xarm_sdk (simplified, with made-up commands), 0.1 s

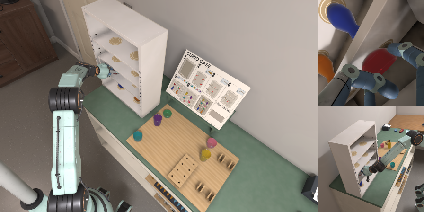R 678 299 191, 76 -22 -61, 60 -15 79, 51, tips 0 28 102, 32 18 147, -32 16 147. Base. Camera 6 -301 1071, 54 21 -82, 45 -89 7
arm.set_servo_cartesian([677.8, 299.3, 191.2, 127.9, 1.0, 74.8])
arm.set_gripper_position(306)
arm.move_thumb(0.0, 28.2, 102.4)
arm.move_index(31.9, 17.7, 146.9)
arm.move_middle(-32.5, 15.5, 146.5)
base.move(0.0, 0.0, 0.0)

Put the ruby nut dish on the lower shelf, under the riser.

arm.set_servo_cartesian([677.6, 299.3, 191.4, 127.9, 1.0, 74.8])
arm.set_gripper_position(361)
arm.move_thumb(0.0, 28.0, 101.7)
arm.move_index(44.9, 25.7, 146.9)
arm.move_middle(-45.5, 23.5, 146.5)
base.move(0.0, -0.1, 0.0)
